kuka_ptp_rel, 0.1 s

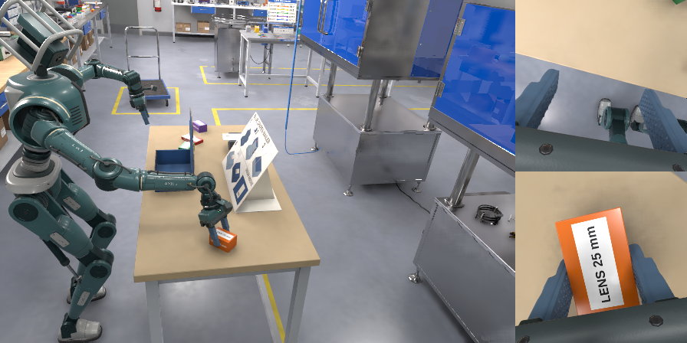R joints 65 44 -59 43 55 -71 43, 613 -528 852, 24 -24 -94, -71 -70 0, 52. L joints 81 77 -78 132 78 -85 55, 381 291 975, 27 0 -96, -1 -100 0, 80. Torso joints 391. Base. Camera 409 -1531 1686, 26 84 -48, 96 -26 7

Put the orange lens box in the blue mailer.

R: PTP_REL {A1 1.18, A2 0.84, A3 0.41, A4 1.89, A5 -0.13, A6 -2.31, A7 0.34}
R: GRIP(41.6)
